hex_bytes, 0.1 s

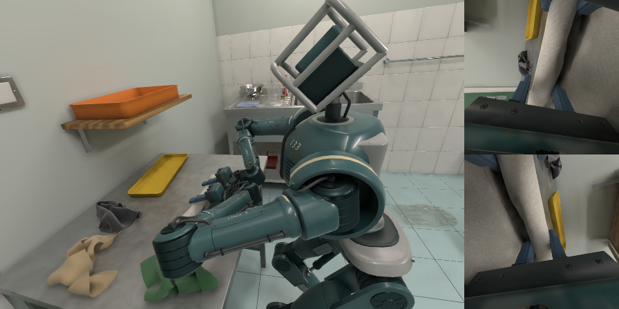R -147 472 721, -90 34 26, -32 -94 10, 28. L -173 469 605, -91 33 26, 32 94 -10, 42. Base. Camera 1330, -4 42 91, 99 10 0

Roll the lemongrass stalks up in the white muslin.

800800800800800800C4C8078037A38008008009F1800800800
